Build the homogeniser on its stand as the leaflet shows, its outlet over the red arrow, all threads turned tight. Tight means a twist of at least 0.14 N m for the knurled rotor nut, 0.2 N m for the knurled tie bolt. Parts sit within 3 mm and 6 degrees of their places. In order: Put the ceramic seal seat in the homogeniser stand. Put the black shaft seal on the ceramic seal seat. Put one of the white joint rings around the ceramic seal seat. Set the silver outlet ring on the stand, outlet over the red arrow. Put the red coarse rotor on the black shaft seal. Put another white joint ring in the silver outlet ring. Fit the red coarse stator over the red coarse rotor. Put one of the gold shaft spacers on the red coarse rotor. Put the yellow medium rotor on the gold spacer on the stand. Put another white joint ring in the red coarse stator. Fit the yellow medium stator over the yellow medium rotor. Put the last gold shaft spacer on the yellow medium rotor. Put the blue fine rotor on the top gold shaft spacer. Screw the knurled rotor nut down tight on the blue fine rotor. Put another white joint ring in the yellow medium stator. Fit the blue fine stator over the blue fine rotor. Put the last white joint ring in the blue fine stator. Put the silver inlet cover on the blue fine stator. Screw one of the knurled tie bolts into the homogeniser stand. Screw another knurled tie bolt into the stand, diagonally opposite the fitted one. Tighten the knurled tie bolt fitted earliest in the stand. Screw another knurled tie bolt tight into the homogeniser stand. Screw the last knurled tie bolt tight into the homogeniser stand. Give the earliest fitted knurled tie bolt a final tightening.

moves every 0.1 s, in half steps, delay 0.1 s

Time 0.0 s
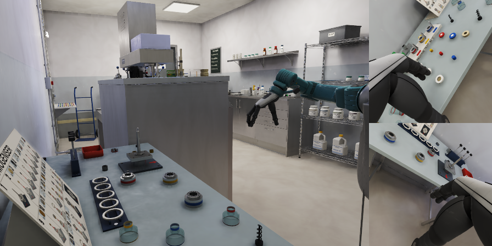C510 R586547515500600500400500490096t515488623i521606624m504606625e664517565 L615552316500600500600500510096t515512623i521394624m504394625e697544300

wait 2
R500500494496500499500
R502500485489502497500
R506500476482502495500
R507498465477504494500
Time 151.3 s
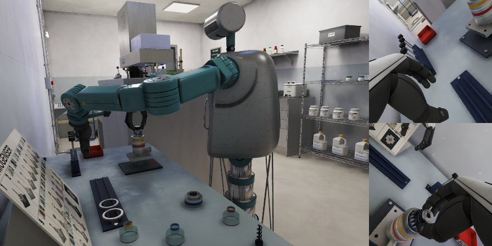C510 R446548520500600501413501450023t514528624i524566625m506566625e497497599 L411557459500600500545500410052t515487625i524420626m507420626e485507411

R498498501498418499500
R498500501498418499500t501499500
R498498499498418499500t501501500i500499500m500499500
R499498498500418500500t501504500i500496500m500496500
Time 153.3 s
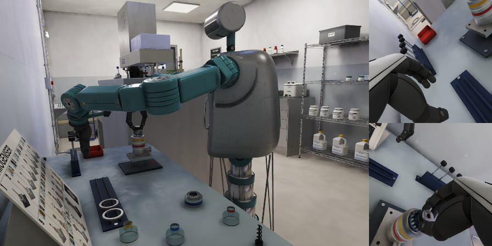C510 R446548520501600500400501506016t514531624i524563625m506561624e495498585 L411557459500600500545500410052t515487625i524420626m507420626e485507411

R498500501502478501500i500502500m500502500e501494518
R501500502502432499500t501500500i499503500m500502500
R501500504500454500500t501500499i500502500
hold
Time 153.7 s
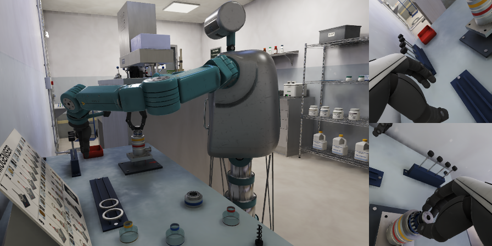C510 R446548520499600500400499498021t514529624i523566625m506564625e495497590 L411557459500600500545500410052t515487625i524420626m507420626e485507411

hold
hold
R501502502499450498500
R501502502501402498500e510500564
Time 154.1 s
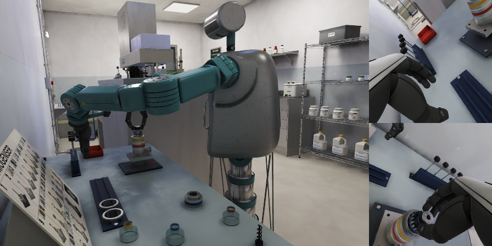C510 R446548520500600500400500492022t514528623i524566625m506565625e496498593 L411557459500600500545500410052t515487625i524420626m507420626e485507411

R499500504500394500500t500499500e508482556
R499498502498406501500m500501500e505464534
R498496501498414501500t500499501
R498496501498418501500
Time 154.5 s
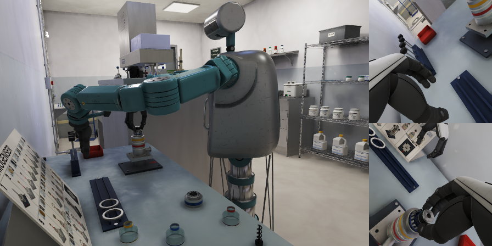C510 R446548520500600501430501429023t514528623i524566625m506565625e497494601 L411557459500600500545500410052t515487625i524420626m507420626e485507411

R498500501498418499500
R498500501499416498500t501502500i500498500m501498500
R499500498500416500500t501505500i500496500m501496500
R499500498501418502500t501505500i500498500
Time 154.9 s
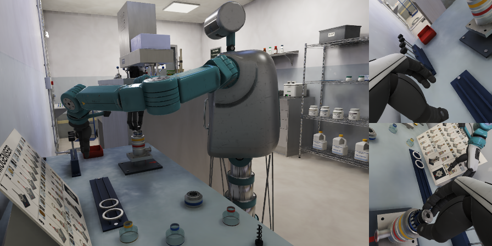C510 R445548520501600500474500403023t514528624i524566625m506566625e497500597 L411557459500600500545500410052t515487625i524420626m507420626e485507411

R500500500501426502500t500504500i500501500m500501500
R500500500500478500500t500504499i499497499m500498499e497484474
R500500500500538500500t501515495i499491498m499493497
R501502502501572502500t503527489i498486496m499487495
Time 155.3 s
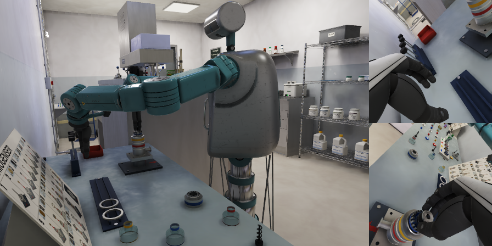C510 R445548520500600500517500401019t515530625i524565625m507564625e495500584 L411557459500600500545500410052t515487625i524420626m507420626e485507411

R502500501501580502500t504529487i498485495m499487494
R500500500500580500500t504528488i498485495m499486494
R500500500498580499500
R502500499498580501500e502460516
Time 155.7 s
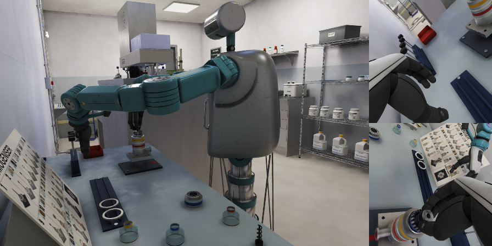C510 R445548520500600501464501407014t515533624i524563625m506562624e497495599 L411557459500600500545500410052t515487625i524420626m507420626e485507411

R501500498500580500500t504526489m500488495e501494502
R501500498499582498500t504525490i497486495m501489495e499532490
R499500498499592498500t504524491i497487496e496538472
R499500498500606500500t504523492m501490496
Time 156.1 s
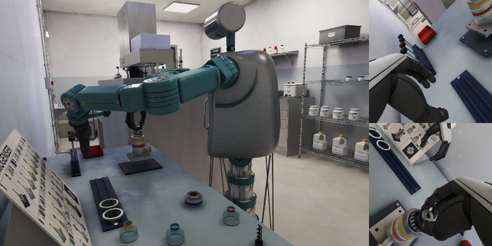C510 R446548520500600500415500448014t514533624i525562625m506561624e497495598 L411557459500600500545500410052t515487625i524420626m507420626e485506411

R499500496500618500500t502512496i498494498m500495498
R497500497500624500500t500501500i500500499m499500500e491502396
R499500498500572500500t500500499i500502500m499501500
R500500500502478499500t501500499i500503500m499502500
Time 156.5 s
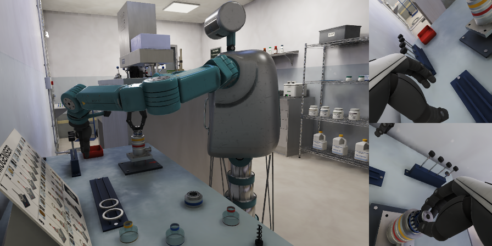C510 R446548520500600499403500525017t513530624i525562625m506562625e495496583 L411557459500600500545500410052t515487625i524420626m507420626e485507411

R501500502501406498500t502500500i500503501m500502500
R501500504499380498500t502499500i500503500m500503500e512500592
R501500502500384500500e513494573
R498500501500398500500e509474545
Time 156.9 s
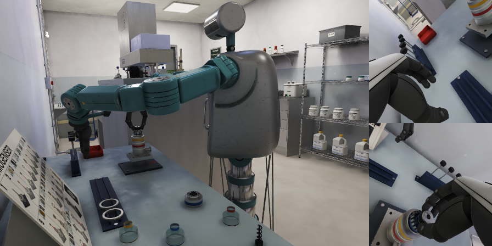C510 R446548520500600500404501474021t514529624i525565625m505564625e496496595 L411557459500600500545500410052t515487625i524420626m507420626e485507411

R498502501499412498500t500498500e505474524
R497498503498418499500i499500500m501500500
R499498502498418499500
R498498501498416499500t501499500m501501500
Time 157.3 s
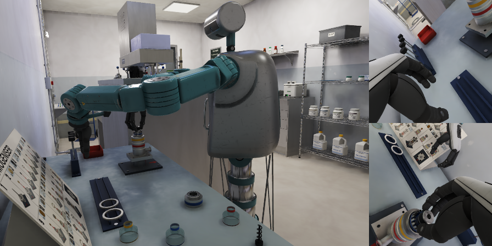C510 R446548520500600501441501419024t514527624i525567625m505566625e497494601 L411557459500600500545500410052t515487625i524420626m507420626e485507411

R499500498500416500500t501504500i500496500m500496500
R499502498500418500500
R498502501501420502500i500496500
R500500500501448502500t500503500i500501500m500501500
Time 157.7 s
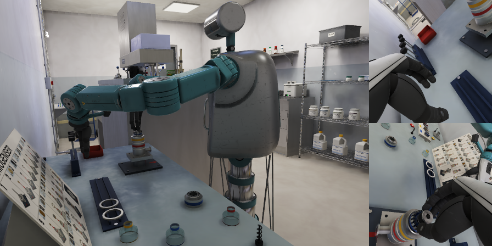C510 R445548520500600500496500400019t515529624i524564625m506564625e496501591 L411557459500600500545500410052t515487625i524420626m507420626e485507411

R500500500500508500500t500508498i499495499m500497499e501494512
R501500502500558500500t502520493i498490497m500491496e504484572
R501500502500578500500t503529488i497485495m500486494
R500500500500580500500
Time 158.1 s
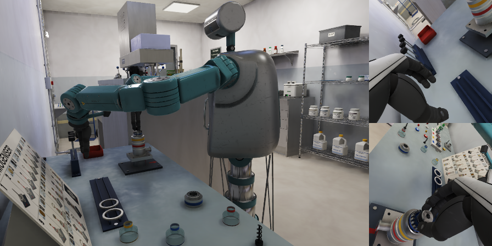C510 R445548520500600500499500400016t515532624i524563625m506562625e496500591 L411557459500600500545500410052t515487625i524420626m507420626e485507411

R500500500500582500500i498485495m499486494
R502500499498580501500t504527489
R502500499498580501500e500474508
R500500500500580500500t504526489e499512496
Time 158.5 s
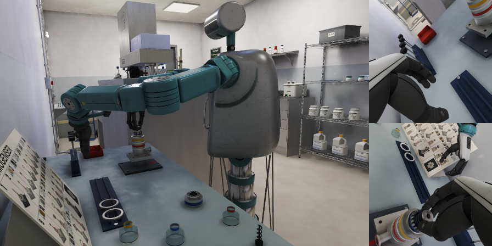C510 R446548520500600500439500421014t514533623i525562625m506562625e497490601 L411557459500600500545500410052t515487625i524420626m507420626e485507411

R499500498500584500500t504525490i497487495e497538482
R499500498499598498500
R499500498500612500500t503519494i497490497m500491497
R498500499500622500500t501507498i499497499m500497499
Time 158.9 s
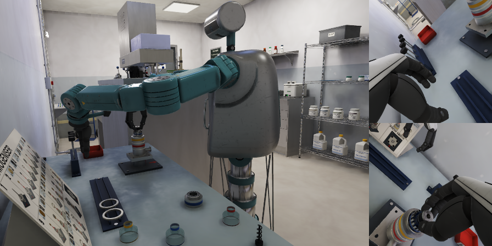C510 R446548520500600500407500464014t514532624i525562625m506561624e496495597 L411557459500600500545500410052t515487625i524420626m507420626e485507411

R498500499501608502500t500500499i501501500m500501500
R498500501500526500500t500500499i501502500m500502500
R501500502502436499500t501500500i501503500m500502500e501494556
R501500504500388500500t501499500i500503500m500502500
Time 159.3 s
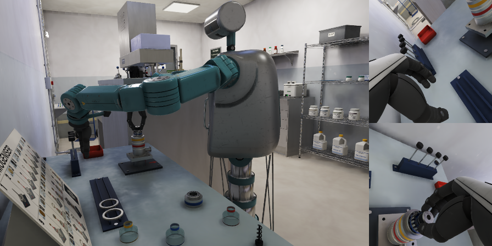C510 R446548519500600500403500523018t513530624i525563625m506563625e495496584 L411557459500600500545500410052t515487625i524420626m507420626e485507411

R501500504500378500500m500502500
R500500500499390498500e510486557
R500500500499406498500t500499500e507464531
R498498501498414501500i499501500
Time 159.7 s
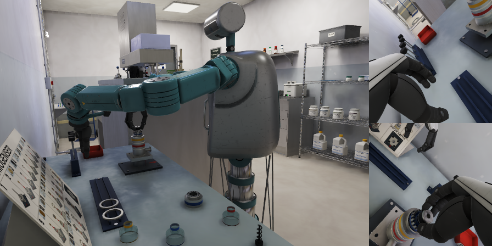C510 R446548520500600501420501440022t514529624i525566625m506566625e497493600 L411557459500600500545500410052t515487625i524420626m507420626e485507411

R496498501498416501500
R496500501498418499500m500501500
R498498499498418499500t501501501i499498501m500498501
R499500498500418500500t501503501i500496501m500496501
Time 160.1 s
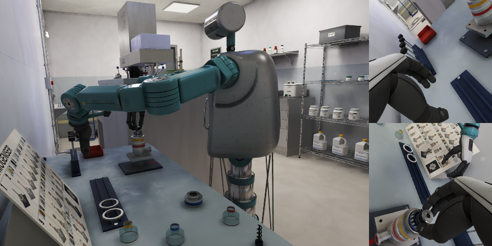C510 R445548520500600500467500406023t514528624i524567625m506566625e497499597 L411557459500600500545500410052t515487625i524420626m507420626e485507411

R499500498500418500500i500495500m500495500
R500500500500426500500t500505500i500498499m500495499
R500500500501476502500t500505499i499495499m500497499e499494473
R501500502502538501500t501516495i498490497m500493497e502488551
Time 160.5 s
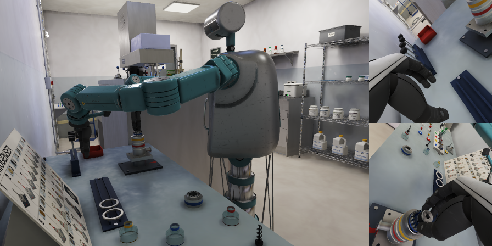C510 R445548520501600500516499401018t515530625i524564626m506562626e495501584 L411557459500600500545500410052t515487625i524420626m507420626e485507411

R503500503500572500500t502522492i498488497m500491496
R502500501498580501500t503520493i498490497e507468577
R500500500500582500500t504519493i498489496m500490495
R502500499500582500500t505520493i498488496
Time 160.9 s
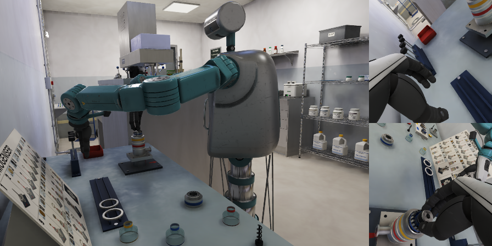C510 R445548520500600500478500403015t513532624i524563626m506561625e496497596 L411557459500600500545500410052t515487625i524420626m507420626e485507411

R502500499498580501500e505460519
R502500499498578501500e502498506
R502500499500580500500e498534492
R501500498500592500500e494536471
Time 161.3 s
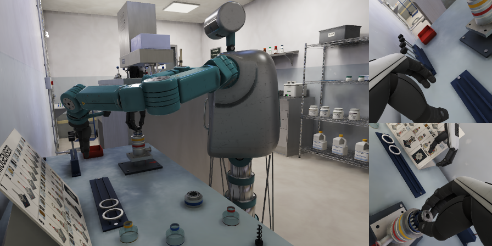C510 R445548520500600500424500435015t514532624i524563625m506561625e497493600 L411557459500600500545500410052t515487625i524420626m507420626e485507411

R501500498500606500500
R501500498501616502500t502511497i499494498m500495498e490516420
R499500496501622502500t500501500i500500501m500500501
R499498498501572502500t500499500i500501500m500501500
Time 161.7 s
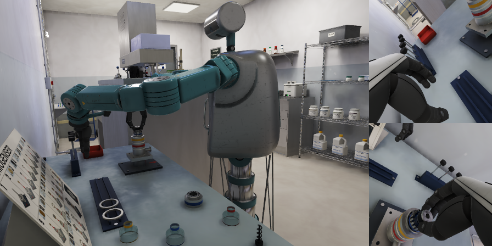C510 R446548520501600500400501506016t514531624i524563625m507561625e495497585 L411557459500600500545500410052t515487625i524420626m507420626e485507411

R499500498501478502500t501499500i500502500m500502500
R498500501500406500500t501499499i500503499m500502499e505496577
R501500502500378500500t501498500i500503500m500502500
R501498502500384500500i500503500m500502500e513496575
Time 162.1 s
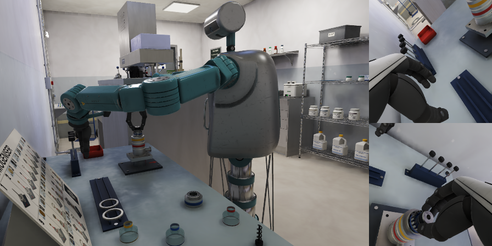C510 R446548520501600500400501496020t514529624i524565625m507564625e495497590 L411557459500600500545500410052t515487625i524420626m507420626e485507411

R500500500498400501500m500502500e507476546
R498498501498412501500e502470520
R496498501498416501500
R496498501498418501500
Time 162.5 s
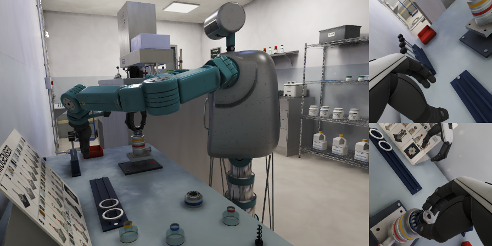C510 R446548520500600501435501424025t514527624i524568626m507566625e497494601 L411557459500600500545500410052t515487625i524420626m507420626e485507411

R498500501498418501500i500499500
R498500501500416500500t501506500i499494500m500495500
R499500498500418500500
R499500498500418500500i500494500m500495500
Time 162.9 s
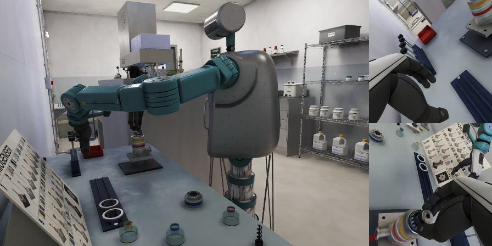C510 R445548520500600500481500402023t514528625i524566626m507565625e496500596 L411557459500600500545500410052t515487625i524420626m507420626e485507411

R500500500501448502500t501504499i500497499m500499499
R501500502502508501500t501515495i499492497m500494497e502494514
R501500502502558501500t503526490i498488495m499491495e504486574
R502500501500578500500m499491496
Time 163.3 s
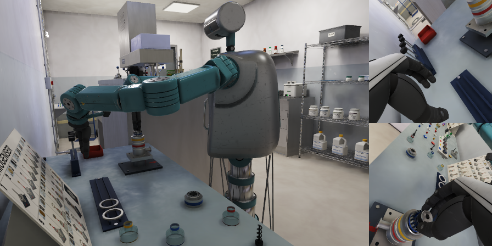C510 R445548520500600500512500401017t515531625i524563626m507562625e495501586 L410557459500600500545500410052t515487625i524420626m507420626e485507411

R502500499498582501500t504525490i497486495m499489495e509464568
R502498499498582501500t505526490i497485495m500488495
R502498499498570501500
R502498499498540501500
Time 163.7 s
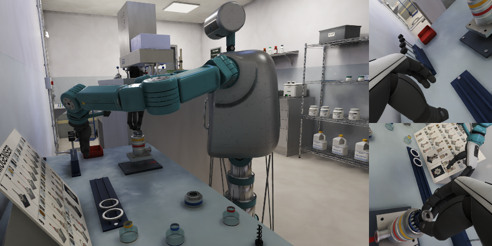C510 R445548520500600501457501410014t513533624i524563625m506561624e497494600 L411557459500600500545500410052t515487625i524420626m507420626e485507411

R501498498498514501500t506524491i498486496m499489496
Rt506523491i498487496m499490496
Rt506522492i497488496
R499500498500500500500t506520493i497489496m500492497
